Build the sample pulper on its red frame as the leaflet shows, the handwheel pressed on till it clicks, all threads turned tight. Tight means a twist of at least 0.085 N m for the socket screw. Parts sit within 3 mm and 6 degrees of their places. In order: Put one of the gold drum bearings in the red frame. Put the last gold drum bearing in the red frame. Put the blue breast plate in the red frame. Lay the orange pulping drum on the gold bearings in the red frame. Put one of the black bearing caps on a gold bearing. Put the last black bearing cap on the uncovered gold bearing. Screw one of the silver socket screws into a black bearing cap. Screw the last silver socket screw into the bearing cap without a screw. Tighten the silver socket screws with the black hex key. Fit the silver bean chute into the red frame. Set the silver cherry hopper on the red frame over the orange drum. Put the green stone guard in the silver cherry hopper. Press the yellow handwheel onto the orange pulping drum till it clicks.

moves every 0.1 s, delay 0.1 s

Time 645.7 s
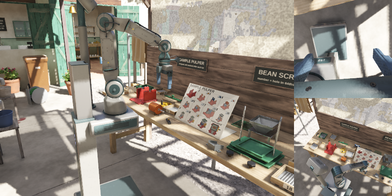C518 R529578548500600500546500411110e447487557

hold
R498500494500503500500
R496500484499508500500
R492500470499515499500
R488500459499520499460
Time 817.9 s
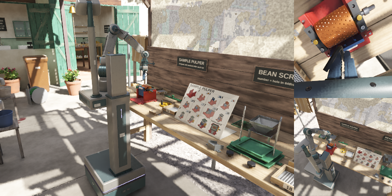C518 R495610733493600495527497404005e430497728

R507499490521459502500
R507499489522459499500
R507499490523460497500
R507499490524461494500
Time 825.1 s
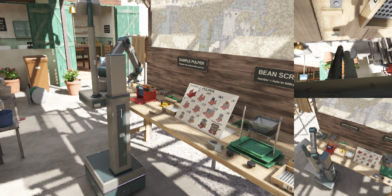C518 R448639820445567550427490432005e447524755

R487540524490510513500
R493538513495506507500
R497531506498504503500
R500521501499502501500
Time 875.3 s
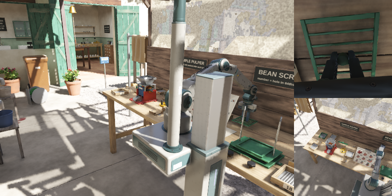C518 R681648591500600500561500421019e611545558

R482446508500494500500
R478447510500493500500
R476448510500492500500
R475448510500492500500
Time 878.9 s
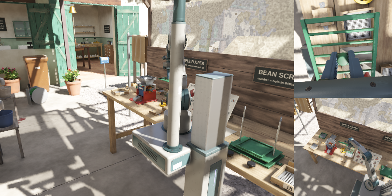C518 R549589648500600500582500558019e547510563

B537500500
B546500500
B554500500
B561500499
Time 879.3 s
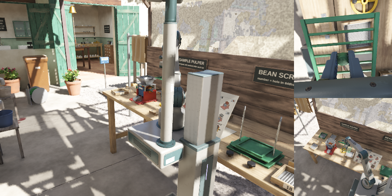C518 R541589660500600500582500558019e539510574

B566500499
B570500499
B571500500
B571500499
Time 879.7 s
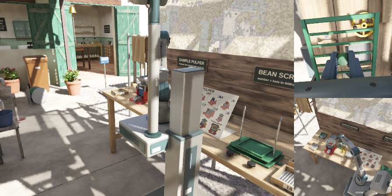C518 R524589685500600500582500557019e520510603

B568500499
B564500499
B559500500
B552500500
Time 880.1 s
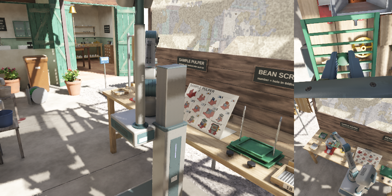C518 R510589706500600500582500557019e508510620

B543500500
B533500500
B523500500
B512500500
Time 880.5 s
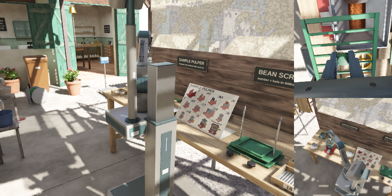C518 R499590721500600500582500557019e498510635

hold
hold
hold
hold
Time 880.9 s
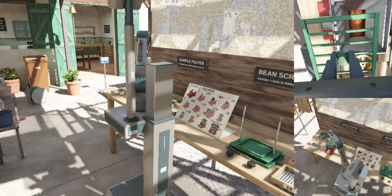C518 R498589723500600500582500557019e496510638

hold
hold
R500507499
R499515498
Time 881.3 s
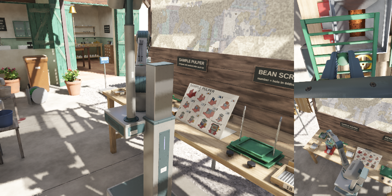C518 R498589723500600500582500557019e496510638

R499520497
R499519498500499500500
R499515499
R500510500
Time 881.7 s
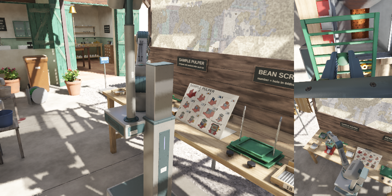C518 R497597722500600500581500558019e496511639

hold
R500501499
hold
hold
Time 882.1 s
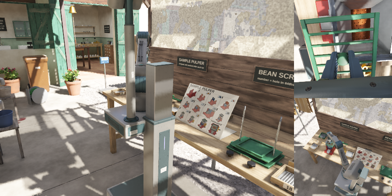C518 R497599722500600500581500558019e496512639

R502500505
R503501509
R505503515
R506503519
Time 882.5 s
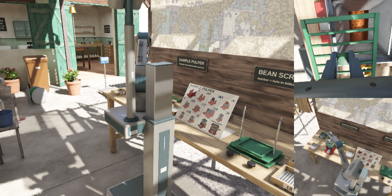C518 R498600725500600500581501558019e496513641

R508503520500501500500
R508503521
R506503519
R505504516
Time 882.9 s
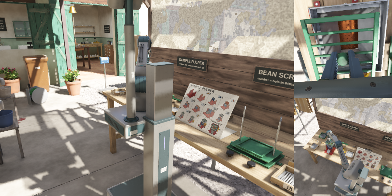C518 R501601733500600499582501557019e497520648

R504504510
R502504505
R500504501
R500504500
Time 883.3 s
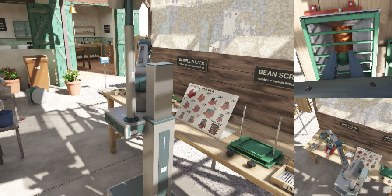C518 R502603737500600500582501557019e498525652

R500504500
R500503500
R500502500
hold
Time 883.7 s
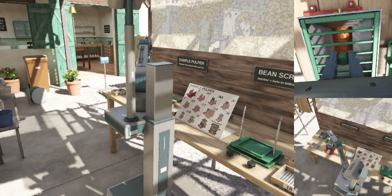C518 R502605737500600500582500557019e498526652

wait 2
R500501499
R500503499
R500504500
R500505500
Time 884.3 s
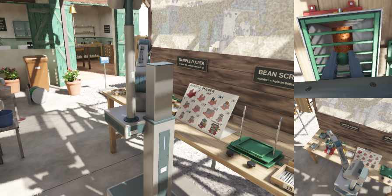C518 R502606737500600500582500557019e498526652

R500505500
R500504500
R500502500
hold
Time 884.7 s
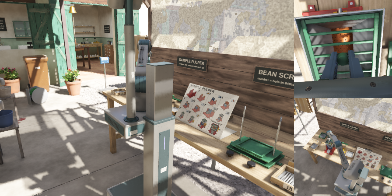C518 R502607737500600500582500557019e498526652

hold
R500502500500500500511
hold
hold
hold
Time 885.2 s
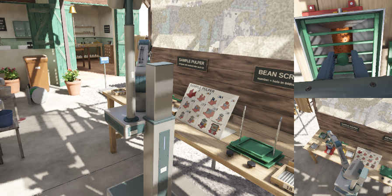C518 R502608737500600500582500557030e498526652

R500498500
R500492500
R500483499
R502476498500498500500
R507476494499493500500
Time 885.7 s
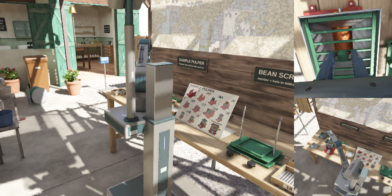C518 R502603737500600500582500558030e498525652

R514480487499486501500
R523486479499477503520
R532493470499469504500
R538501465499464505500
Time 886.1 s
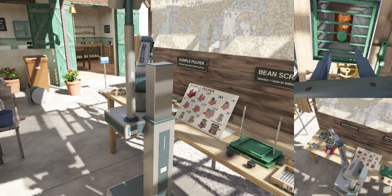C518 R509596731498600498565503576050e502520647

R539506464499461506500
R537514465499462506500
R534524468500465505500
R531534471501469505500
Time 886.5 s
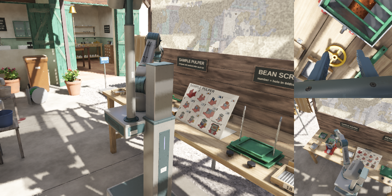C518 R525600716491599494517507598050e514514638

R529541474501472505500
R527546476501473505500
R526548477501474505500
R525546477502475504500
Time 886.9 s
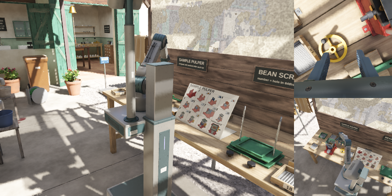C518 R537617705487599491476506597050e526516635

R525544478502477504500
R521539481502480504500
R516531485501484504500
R510519491501490502500
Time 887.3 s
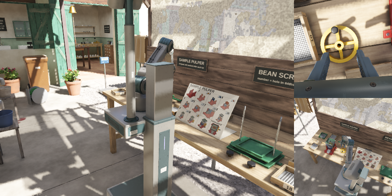C518 R546635697484598488447501585050e537523635

R504508496
R501502499500499500500
hold
R500499500
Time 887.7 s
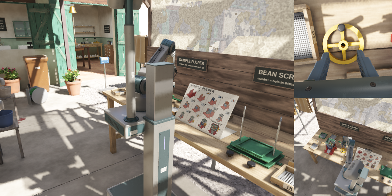C518 R548638695483598488441500581050e541526635

R499503500
R499510499
R498519499
R498526498
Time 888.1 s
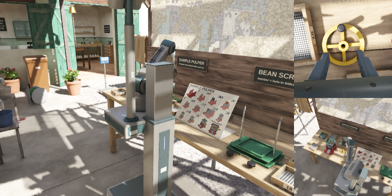C518 R548641695483598488441500581050e541527636

R498529498500501500500
R498529499
R499526499
R499523499
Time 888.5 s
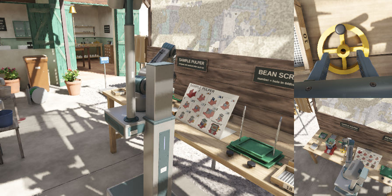C518 R547652694483598488442500582050e543533640

R500518500
R500515500
R500509501
R500504500
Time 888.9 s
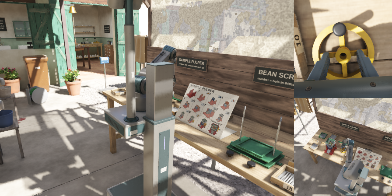C518 R547660694483598488442500582050e544538642

hold
R500502500500500500460
R500502500501500500460
R499502500501500500464
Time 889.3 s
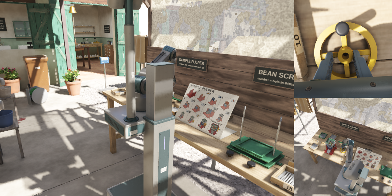C518 R547660694483598488442501582027e544538643

hold
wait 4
R500495500
R499487500
R499472500500502501500
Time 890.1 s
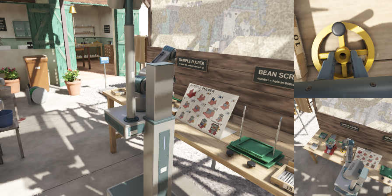C518 R547660694484598488442500582028e544538642

R498462500500505501500
R497459501501514501500
R495463502501524502500
R493471502501533503500
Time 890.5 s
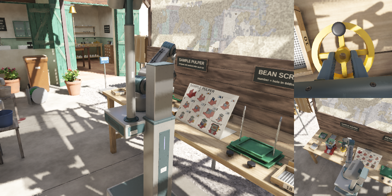C518 R546647694482598491450499587028e542529637

R491479503501540505500
R490485503500543507500
R490488504500543508500
R491490504499542510500
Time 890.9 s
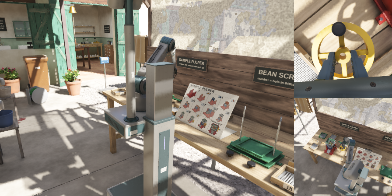C518 R543637696474597504502496600028e540521631

R491492503498542512500
R491493503497542514500
R490493503496541515500
R490492504496540517500
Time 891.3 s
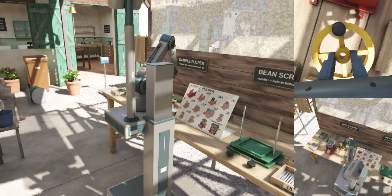C518 R539634697466592520560504580028e539517627

R490493504495539518500
R491493503494538520500
R491493503494537522500
R491492503493537524500
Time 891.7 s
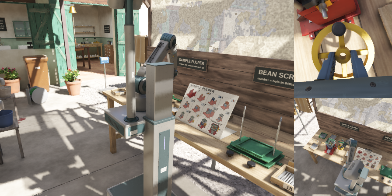C518 R535631699460585535590528534028e541515623

R491492503493536525500
R490492503492534526500
R490493502491532528500
R491493502491531529500
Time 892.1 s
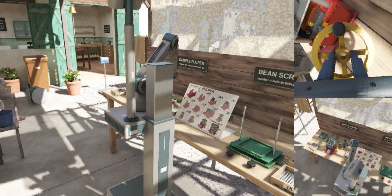C518 R531629700454574549578560483028e544515619

R491494503490530530500
R491494503490528532500
R491495503490527533500
R491496502489526534500
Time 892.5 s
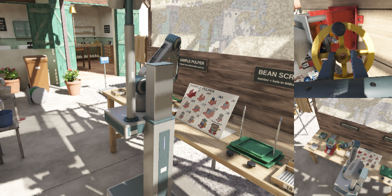C518 R527626701449561560532579447028e549517617

R491497502488524535500
R491498502488522536500
R491501502488520537500
R491505502488518538500
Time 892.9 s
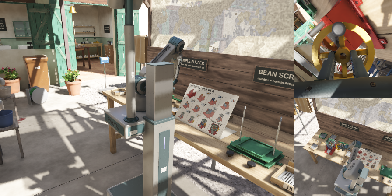C518 R523625703446546570471568433028e555522617

R492509502488517538500e525531501
R492513501488514537500e526536501
R493517500489512534500e524538502
R495518501492508526500e518535504
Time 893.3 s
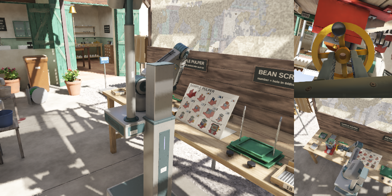C518 R520629703443529577428527437028e564534617

R496517501494505517500e512528504
R499510500497503508500
R499503500
hold
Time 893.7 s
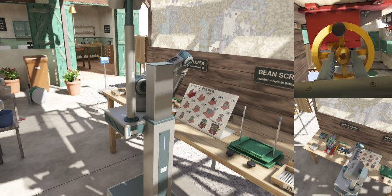C518 R518636704444521580418500442028e570546619

hold
R502499502
R503498505
R504497509501499501500
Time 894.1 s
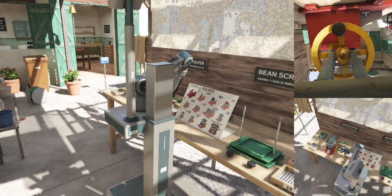C518 R518636704444521580418500443028e570546619

R505497511
R505497511
R502498510
R499498508
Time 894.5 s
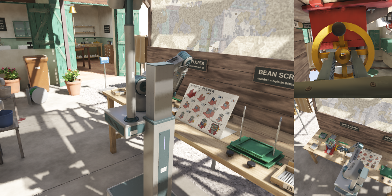C518 R520635708443520580419500442028e569547620

R498499506
R497499505
R496499505
R495499506
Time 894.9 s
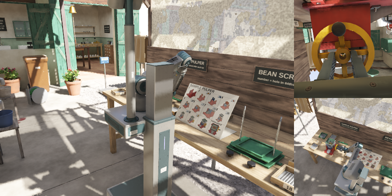C518 R520635711443520580419500442028e568547622

R496499505
R497499504
R497499503
R498499502
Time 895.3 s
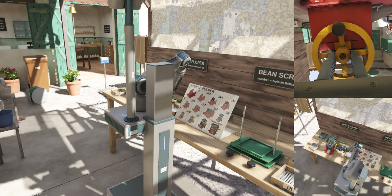C518 R518635713443520580419500442028e567547624

hold
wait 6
R498499501
R497499503
R495499505
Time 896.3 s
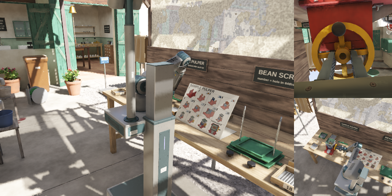C518 R517635714443520580418500442028e567548624

R494499507
R493499508
R492499509
R491499510
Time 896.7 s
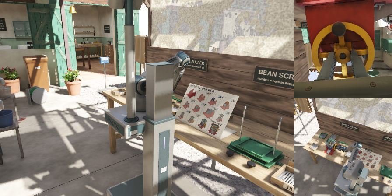C518 R516635717443520580418500442028e566548626

R490499513
R488499515
R487499517501500501500
R486499517
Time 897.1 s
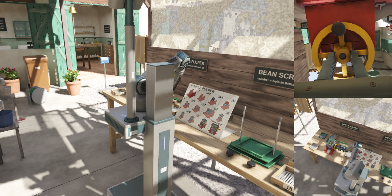C518 R516635717443521580419500442028e566548627

hold
hold
R488499513
R490499510
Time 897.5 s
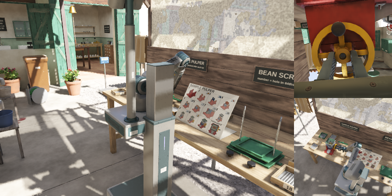C518 R516635717443521580419500442028e566548627

R494499505
R498499499e504502496
R501499496
R502499493
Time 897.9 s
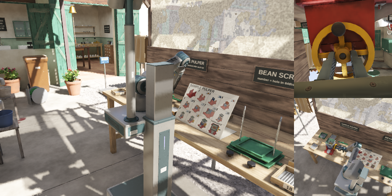C518 R516635717443520580418500442028e566548626

R503499492
R502500494
R501500496
R502500495
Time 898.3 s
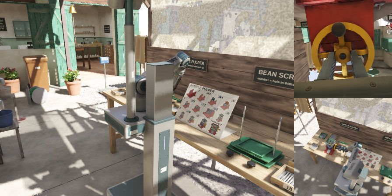C518 R516634716443519580418500442028e567548625

hold
R502500496
R500500499
R498500501
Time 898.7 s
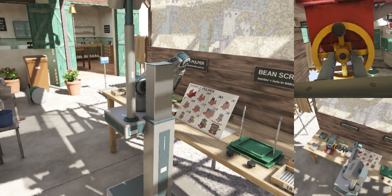C518 R516634716443519580419500442028e567549625

R498499502
R498500502499500499517
R498500501
hold
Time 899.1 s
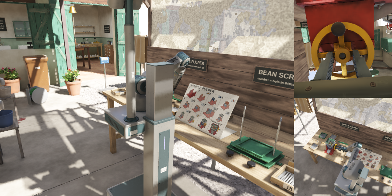C518 R516634716443520580419500442045e567548626

hold
R499500500
R502500495
R506500489
R514499482
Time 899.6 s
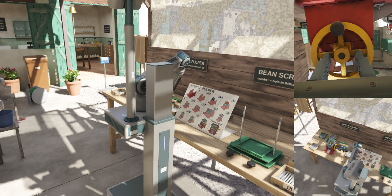C518 R516634715443520580419500442045e567548625

R517497477
R519492474
R518487475
R514484479
